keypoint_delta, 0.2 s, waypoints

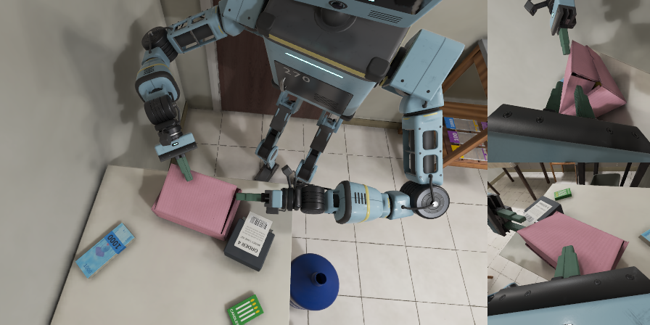R -148 776 336, 34 62 -71, -90 0 -43, 0. L 9 795 281, -99 12 9, 15 92 35, 24. Base. Camera 921, 2 90 44, 100 -2 0

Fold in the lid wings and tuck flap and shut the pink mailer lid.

R503519507504501503496502499 L533496497500500501500500501
